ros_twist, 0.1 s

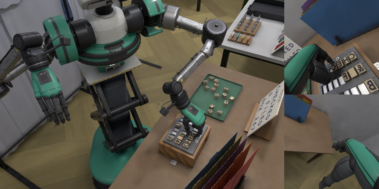R 352 -302 365, 0 0 -100, 100 0 0, 96, tips 15 -12 123, 21 106 124, 4 106 125, -13 107 122, -28 104 102. L 506 137 102, 2 1 -100, -87 -49 -2, 9, tips 16 -30 124, 16 -62 125, 7 -45 63, -10 -42 56, -22 -42 51. Base. Camera 983 -316 954, -64 31 -70, 48 88 -5

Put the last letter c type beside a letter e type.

right_twist: {linear: {x: 0.000, y: 0.000, z: 0.000}, angular: {x: 0.00, y: 0.00, z: 0.00}}
right_gripper: {position: 0.096}
right_thumb: {thumb_x: 0.000, thumb_y: 0.000, thumb_z: 0.000}
right_index: {index_x: 0.000, index_y: 0.000, index_z: 0.000}
right_middle: {middle_x: 0.000, middle_y: 0.000, middle_z: 0.000}
right_ring: {ring_x: 0.000, ring_y: 0.000, ring_z: 0.000}
right_little: {little_x: 0.000, little_y: 0.000, little_z: 0.000}
left_twist: {linear: {x: 0.000, y: 0.000, z: 0.000}, angular: {x: 0.00, y: 0.00, z: 0.00}}
left_gripper: {position: 0.010}
left_thumb: {thumb_x: 0.000, thumb_y: 0.020, thumb_z: 0.000}
left_index: {index_x: -0.003, index_y: -0.011, index_z: 0.001}
left_middle: {middle_x: 0.000, middle_y: 0.000, middle_z: 0.000}
left_ring: {ring_x: 0.000, ring_y: 0.000, ring_z: 0.000}
left_little: {little_x: 0.000, little_y: 0.000, little_z: 0.000}
cmd_vel: {linear: {x: 0.000, y: 0.000}, angular: {z: 0.00}}
